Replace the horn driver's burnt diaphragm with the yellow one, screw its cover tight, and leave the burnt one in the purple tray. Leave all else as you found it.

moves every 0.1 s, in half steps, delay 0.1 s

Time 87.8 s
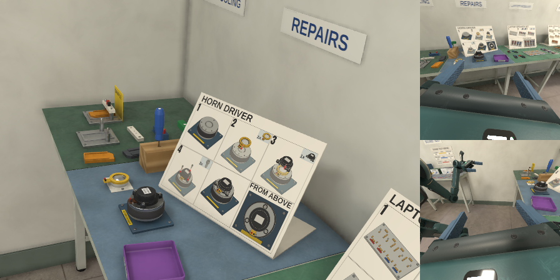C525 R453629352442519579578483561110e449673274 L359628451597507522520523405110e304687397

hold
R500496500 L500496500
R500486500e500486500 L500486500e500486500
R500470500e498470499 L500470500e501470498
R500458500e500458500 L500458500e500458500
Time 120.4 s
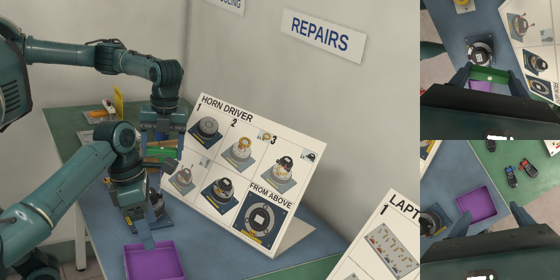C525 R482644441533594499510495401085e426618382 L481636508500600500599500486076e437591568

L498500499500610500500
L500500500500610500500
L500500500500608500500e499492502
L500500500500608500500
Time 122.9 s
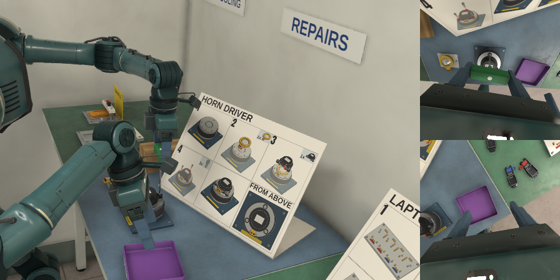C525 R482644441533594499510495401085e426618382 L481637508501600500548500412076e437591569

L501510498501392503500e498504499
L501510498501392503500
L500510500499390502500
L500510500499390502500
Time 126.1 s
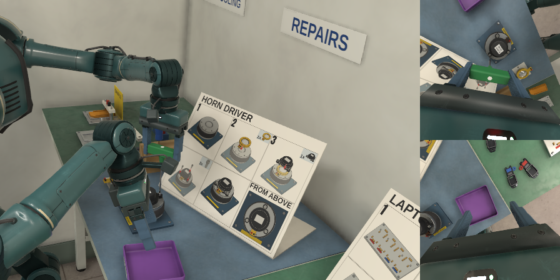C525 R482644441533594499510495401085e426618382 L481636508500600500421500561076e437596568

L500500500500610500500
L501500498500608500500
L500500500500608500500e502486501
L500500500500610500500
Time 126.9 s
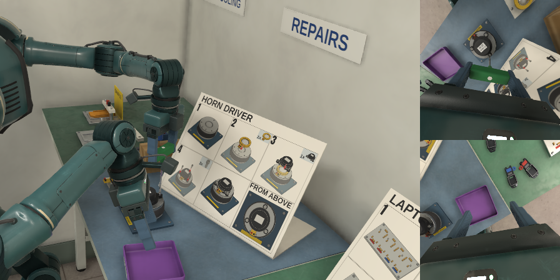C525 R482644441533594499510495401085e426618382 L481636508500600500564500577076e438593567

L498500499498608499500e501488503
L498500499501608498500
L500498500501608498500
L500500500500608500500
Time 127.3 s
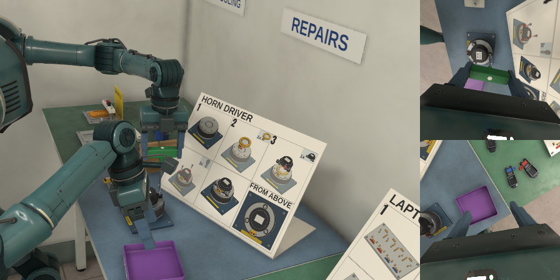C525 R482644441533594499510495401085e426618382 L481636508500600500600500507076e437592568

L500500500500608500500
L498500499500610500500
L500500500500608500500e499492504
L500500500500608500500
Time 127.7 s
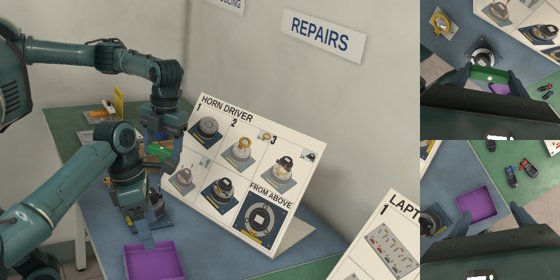C525 R482644441533594499510495401085e426618382 L481636507500600500574500433076e438591568

L499498502498608499500
L497498501498610499500
L500500500500602500500
L500502500500564500500
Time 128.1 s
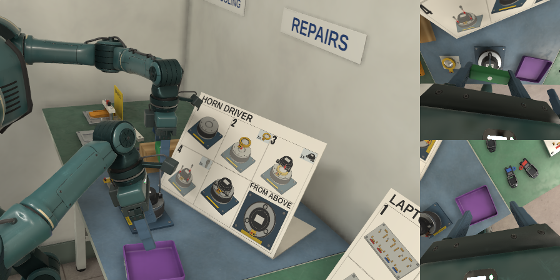C525 R482644441533594499510495401085e426618382 L481636508500600500503500400076e437591568

L500504500500524500500
L500506500
L500506500
L500506500
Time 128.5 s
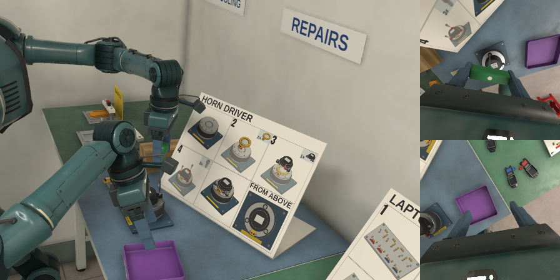C525 R482644441533594499510495401085e426618382 L481637508500600500484500401076e437591569

hold
hold
L500506500500494500500
L500508500500480500500e499500502
L500508500500446500500e499500502
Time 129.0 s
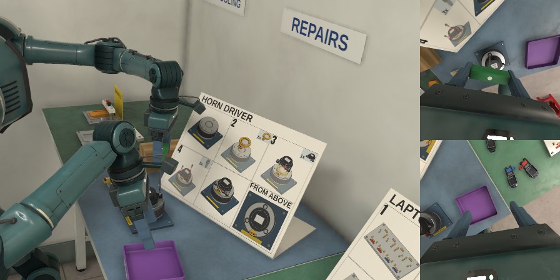C525 R482644441533594499510495401085e426618382 L481637508500600500487500401076e437591569

L500508500500412500500e499504502
L500508500501394503500e501504496
L500508500501392503500
L500510500500392500500
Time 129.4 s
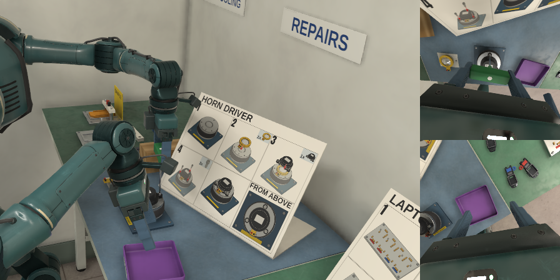C525 R482645441533594499510495401085e426619382 L481637508500600500549500413076e437591568

L500510500500392500500
L500510500499390502500
L500510500499390502500
L500510500499390502500e501504498
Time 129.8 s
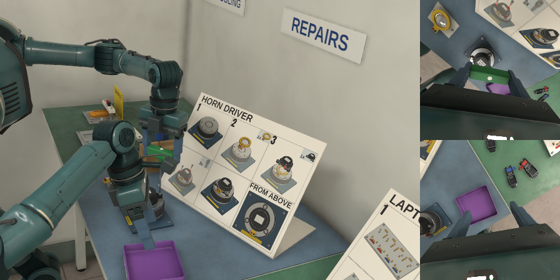C525 R482644441533594499510495401085e426619382 L481637508500600500596500474076e437593568

L500510500499392502500
L500510500499392502500
L500510500499390502500
L500510500499390502500
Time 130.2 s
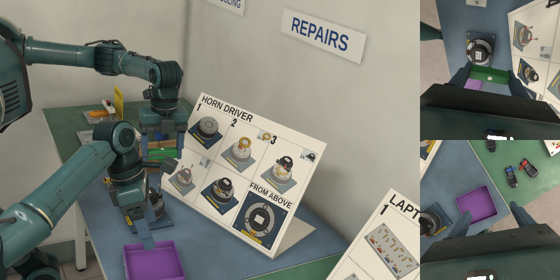C525 R482644441533594499510495401085e426618382 L481637508500600500586500550076e437594568

L500510500499392502500e501508498
L500510500500392500500e500506500
L500510500500390500500e500508500
L500510500500390500500
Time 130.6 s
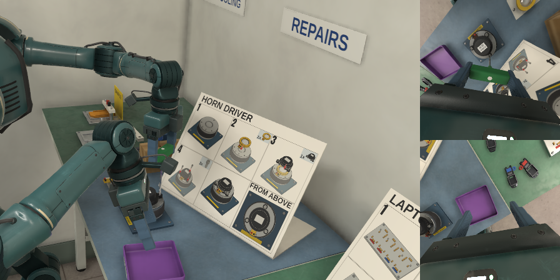C525 R482644441533594499510495401085e426618382 L481637508500600500534500594076e437594568

L502510501499390502500
L502510501498390499500
L500510500500392500500
L500510500500392500500e497512501
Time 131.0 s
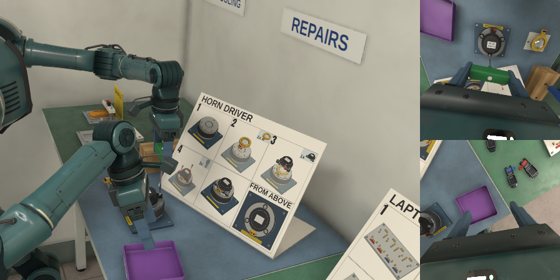C525 R482644441533594499510495401085e426618382 L481637508500600500448500585076e437597567

L500510500500390500500e497512501
L500510500500390500500e497512501
L500510500500390500500e498514499
L500510500500392500500e498514499
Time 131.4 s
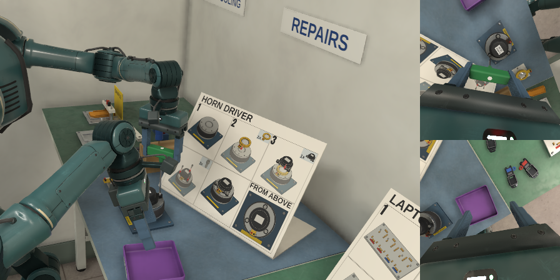C525 R482644441533594499510495401085e426618382 L481637508500600500402500522076e437598567

L500510500500400500500
L500504500500436500500
L502498501500474500500
L501494503
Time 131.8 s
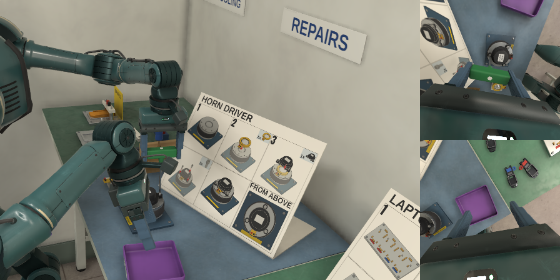C525 R482644441533594499510495401085e426618382 L481637508500600500406500467076e437600566

L499492502500506500500
L500494500501544498500
L500498500501584498500
L502500501500604500500
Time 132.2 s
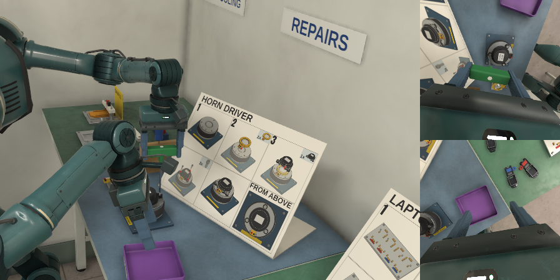C525 R482644441533594499510495401085e426618382 L481636508500600500401500486076e437599567

L502500501500608500500
L501500498500610500500e501486503
L500500500500608500500
L500498500500608500500
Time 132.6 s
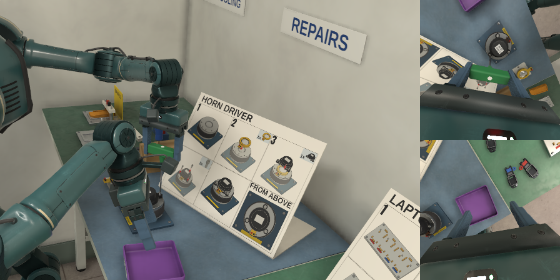C525 R482644441533594499510495401085e426618382 L481636508500600500421500561076e437597567

L500500500500608500500
L501500498500608500500
L503500499500608500500e502484501
L501498498500610500500
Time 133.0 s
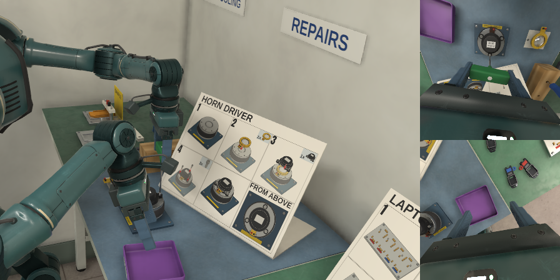C525 R482644441533594499510495401085e426618382 L481636508500600500479500598076e437596567

L500498500500608500500
L500500500500608500500
L500500500500608500500
L500500500500610500500
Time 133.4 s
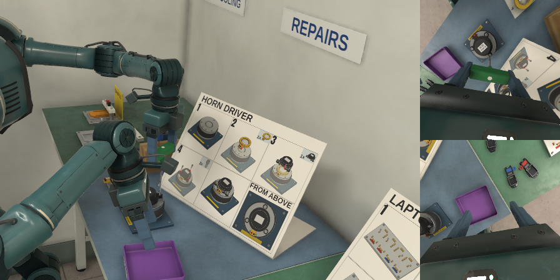C525 R482644441533594499510495401085e426618382 L481636508500600500564500577076e437594568

L500500500500610500500e499492502
L500500500500608500500
L498500499500608500500
L498500499498608499500
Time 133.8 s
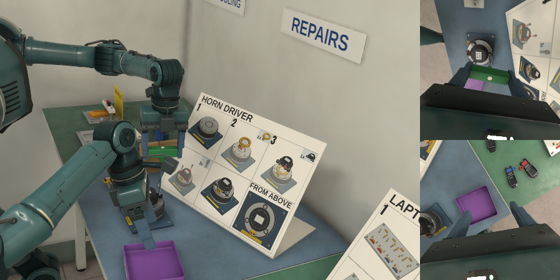C525 R482644441533594499510495401085e426618382 L481636508499600500600500507076e438593568

L500498500498608499500e501488503
L500498500501608498500
L500500500501608498500
L498500499500610500500
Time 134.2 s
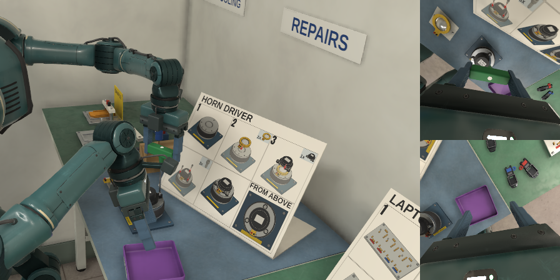C525 R482644441533594499510495401085e426618382 L481636507500600500574500433076e438591568

L499500502500608500500
L499500502500608500500
L500500500500602500500e499490504
L500502500500564500500
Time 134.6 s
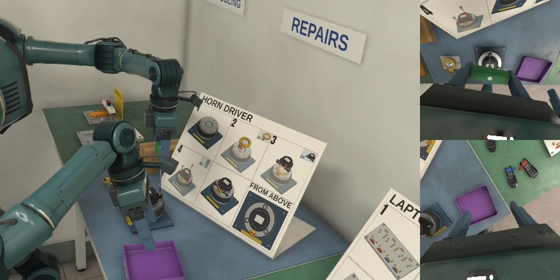C525 R482644441533594499510495401085e426618382 L481636508500600500503500400076e438590568

L500502500500522500500
L500506500
L500508500
hold
hold
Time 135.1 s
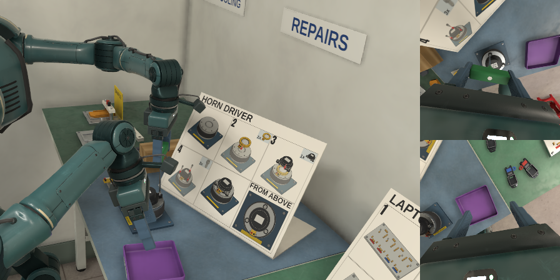C525 R482644441533594499510495401085e426618382 L481636508500600500485501401076e437590568

L500504500
L501502498
L499500497
L499500496
L500502494498500499500
L499502496
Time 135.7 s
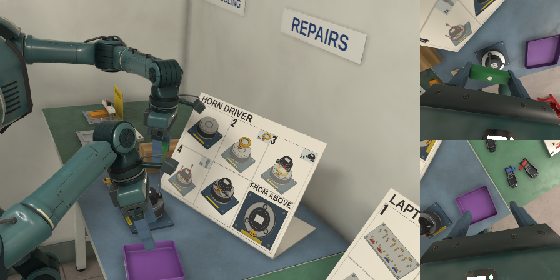C525 R482644441533594499510495401085e426618382 L481636507500600501485501401076e438590568

hold
L500504500
L500506500
L501506503
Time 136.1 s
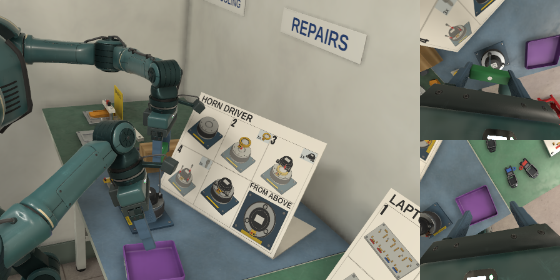C525 R482644441533594499510495401085e426618382 L481636507500600501485501401076e438590568

hold
hold
L500502500
hold
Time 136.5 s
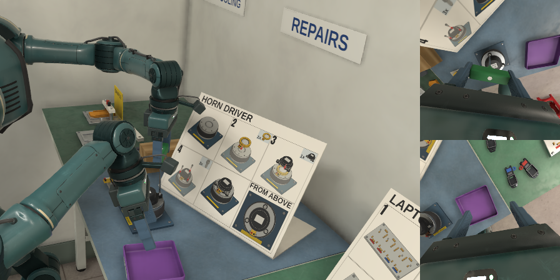C525 R482644441533594499510495401085e426618382 L481637508500600500485500401076e437591568

hold
L500506500499494502500
L500508500499482502500
L500508500500446500500
L500508500500412500500
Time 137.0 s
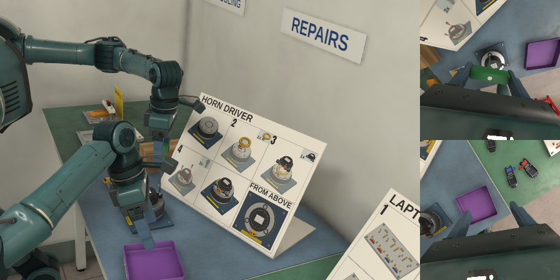C525 R482644441533594499510495401085e426618382 L481637508500600500490500400076e437591568

L500508500499396502500
L501508498499392502500e501504496
L501510498499392502500
L501510498499392502500
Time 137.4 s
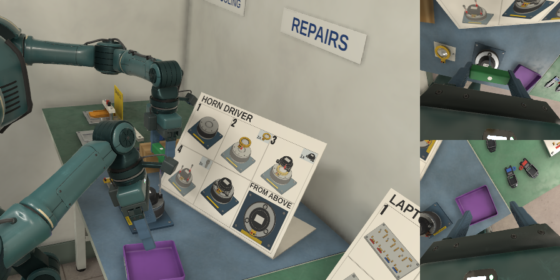C525 R482644441533594499510495401085e426618382 L481637508500600500557500418076e437592568

L500510500499392502500
L500510500499390502500
L500510500500392500500e500506500
L500510500500392500500e500506500
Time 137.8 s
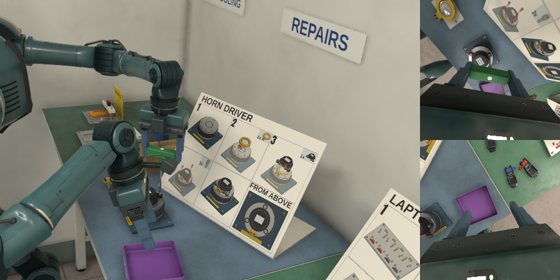C525 R482644441533594499510495401085e426618382 L481637508500600500600500493076e438593568

L500510500497392501500e499510504
L500510500497390501500e499512502
L501510498497390501500e501512498
L501510498499392502500e498514499
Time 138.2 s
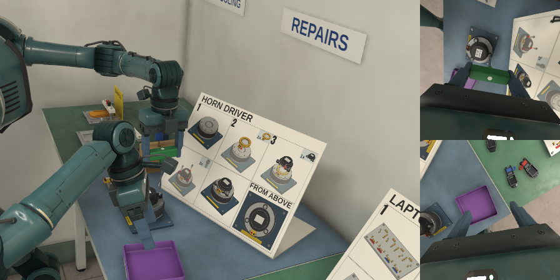C525 R482644441533594499510495401085e426618382 L481637508500600500575499566076e437594568

L501510498498392499500e501514498
L500510500498392499500e499512502
L500510500498392499500
L500510500497390501500
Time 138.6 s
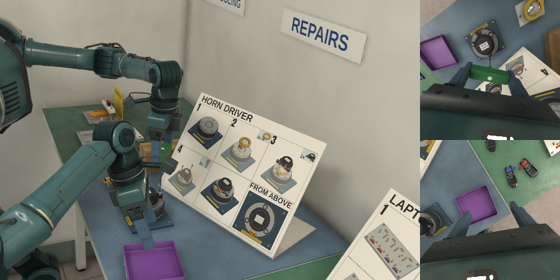C525 R482644441533594499510495401085e426618382 L481637508500600501505499600076e437595567

L500510500498390499500
L501510498500392500500
L501510498500392500500e499512497
L500510500498390499500e499510502
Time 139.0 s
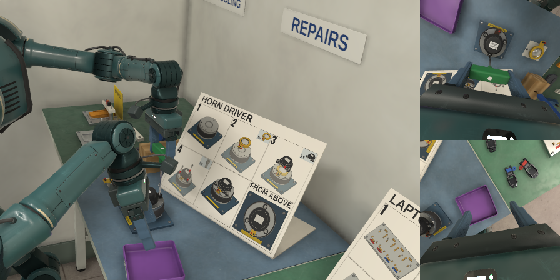C525 R482644441533594499510495401085e426618382 L481636508500600501432499574076e437598566

L500510500498390499500e497516503
L502510501498392499500e498516499
L500510500500392500500e499514497
L500510500500398500500
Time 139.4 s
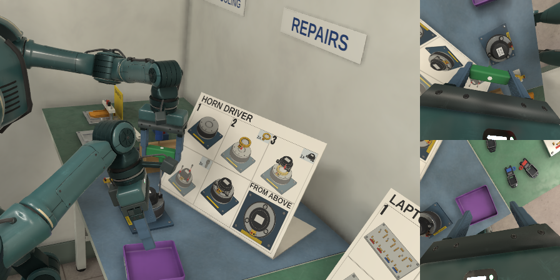C525 R482644441533594499510495401085e426618382 L481636508500600500400500503076e437600566

L500504500500434500500
L502498501
L502494501
L500492500500506500500
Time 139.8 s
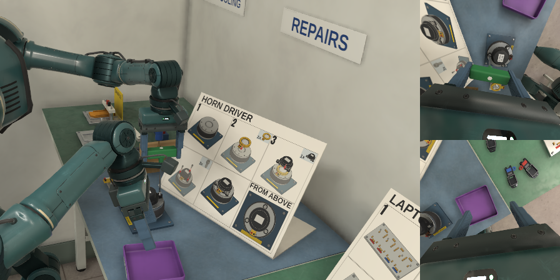C525 R482644441533594499510495401085e426618382 L481636508500600500406500465076e437601566

L500494500500544500500
L500498500500586500500e500486506
L502500501500604500500e503466510
L502500501500608500500
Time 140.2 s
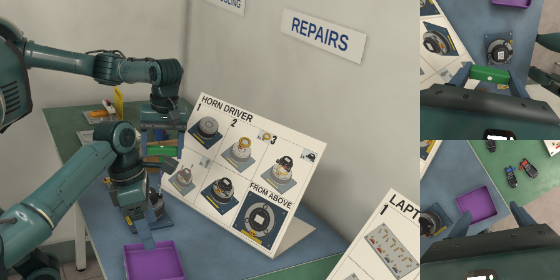C525 R483644441533594499510495401085e426618382 L481636508500600500400500507076e437597567

L500498500498608499500
L500500500498608499500
L500500500500608500500e502486501
L500500500500608500500
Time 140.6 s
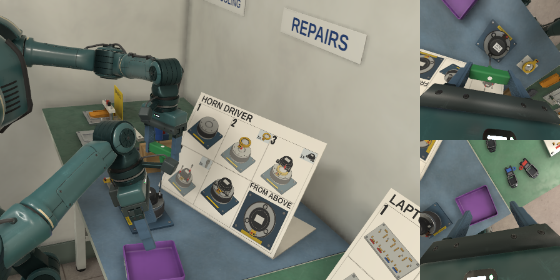C525 R482644441533594499510495401085e426618382 L481636508500600500435500576076e437594568

L502498501500608500500
L500500500500608500500
L501500498500608500500
L501500498500608500500
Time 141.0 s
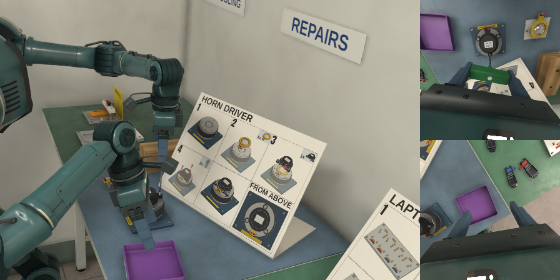C525 R482644441533594499510495401085e426618382 L481635508500600500510500600076e437593568

L500500500500610500500e499490504
L500500500501610498500
L500498500501608498500
L499500497500608500500
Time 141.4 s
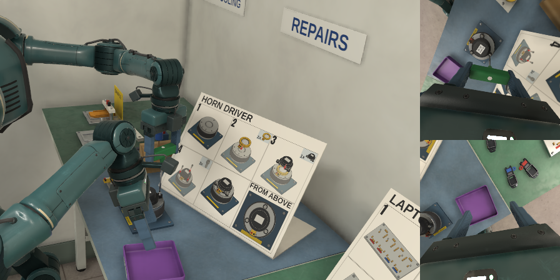C525 R482644441533594499510495401085e426618382 L481635508500600500579500561076e438592568

L499500497500608500500
L500500500500608500500e499494504
L499500502500608500500
L500500500500608500500
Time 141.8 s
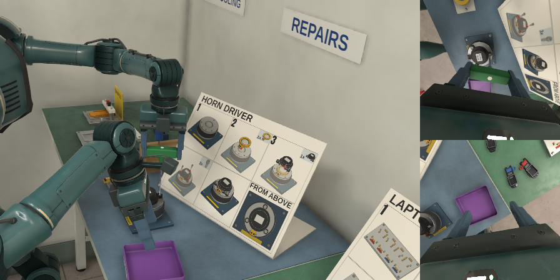C525 R482644441533594499510495401085e426618382 L481636507500600500599500486076e438591568

L498498499500610500500
L498498499500610500500e499494502
L499500502500608500500
L499500502498608499500
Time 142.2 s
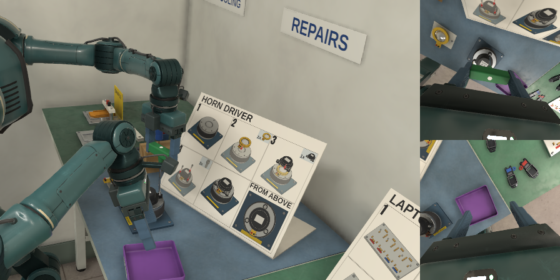C525 R482644441533594499510495401085e426618382 L481635507500600500558500419076e438590568

L500500500498608499500e501492504
L500500500500600500500
L500500500500564500500
L500502500500524500500
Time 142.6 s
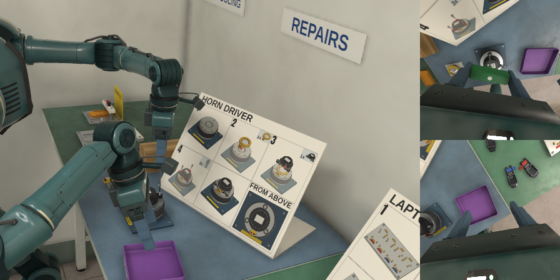C525 R482644441533594499510495401085e426619382 L481636508500600500488500401076e438590568

L500506500
L500508500
L500506500500500500500
hold
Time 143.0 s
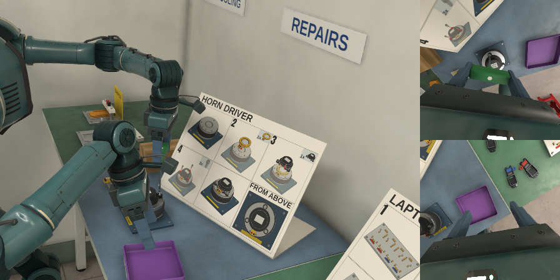C525 R482644441533594499510495401085e426619382 L481636508500600500484500401076e437590568

hold
L500506500500494500500
L500508500500480500500
L500508500500444500500
L501510498499410502500
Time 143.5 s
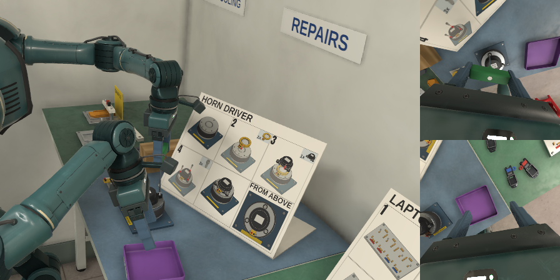C525 R482644441533594499510495401085e426619382 L481636508500600500495500400076e437590569

L501510498499394502500
L501510498500390500500e501502498
L501510498500388500500
L500510500499388502500
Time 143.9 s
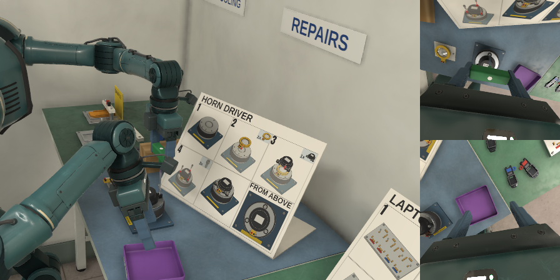C525 R482644441533594499510495401085e426618382 L481636507501600501566500425076e438591568

L500510500499388502500
L500510500499388502500
L501510498499388502500e497508501
L501510498497388501500e499508502
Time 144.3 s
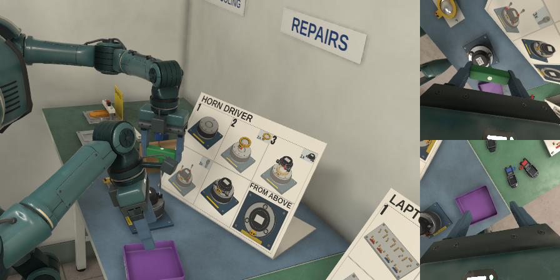C525 R482644441533594499510495401085e425618382 L481636508500600501600500496076e437592568

L501510498497388501500e499510502
L501510498499388502500e497510503
L501510498499388502500
L500510500498388499500
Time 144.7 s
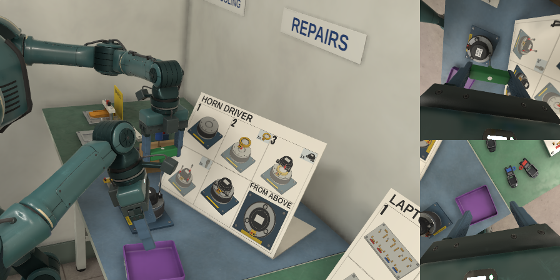C525 R482644441533594499510495401085e425618382 L481636508500600501577500563076e437593568

L500510500498388499500
L500510500498388499500
L501510498498388499500e499510504
L501510498497388501500e499508504
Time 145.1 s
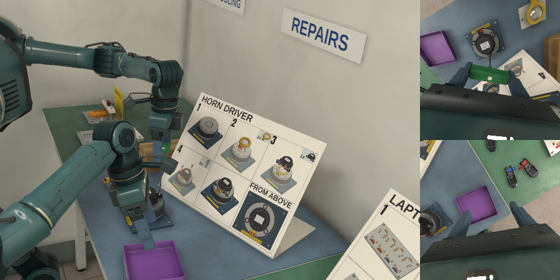C525 R482644441533594499510495401085e425618382 L481636508500600501497499600076e437595568

L503510499497388501500e501510498
L501510498500388500500e498514499
L500510500500388500500e497516501
L500510500498388499500e499512502
